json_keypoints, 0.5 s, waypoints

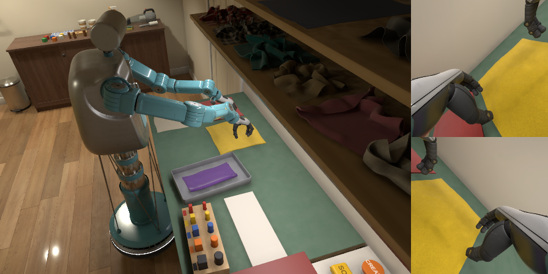R 624 -138 73, 0 0 -100, 100 8 0, 49, tips 15 15 124, 21 79 125, 4 79 125. L 622 79 73, 0 0 -100, -100 2 0, 50, tips 15 -14 124, 21 -79 126, 4 -80 125. Base. Camera 117 -1312 1033, 20 77 -60, 95 -29 -6
{"right": {"points": [624.7, -137.9, 192.9, 589.7, -140.7, 73.0, 658.8, -135.2, 72.7], "thumb": [15.1, 14.6, 124.2], "index": [21.3, 79.0, 125.5], "middle": [4.0, 78.9, 125.4]}, "left": {"points": [621.9, 78.3, 192.8, 586.6, 79.5, 72.8, 656.8, 77.9, 72.7], "thumb": [14.9, -14.3, 124.5], "index": [20.9, -79.4, 125.6], "middle": [4.2, -79.6, 125.2]}, "base": [0.0, 0.0, 0.000]}

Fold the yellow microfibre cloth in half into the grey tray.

{"right": {"points": [633.9, -139.7, 137.7, 598.8, -142.2, 17.9, 667.9, -137.3, 17.6], "thumb": [15.3, 14.7, 124.2], "index": [21.3, 79.2, 125.5], "middle": [4.0, 79.0, 125.3]}, "left": {"points": [633.0, 77.7, 138.6, 597.5, 78.8, 18.7, 668.0, 77.2, 18.6], "thumb": [15.0, -14.2, 124.4], "index": [20.9, -79.7, 125.6], "middle": [4.3, -79.9, 125.1]}, "base": [-0.1, 0.0, 0.000]}
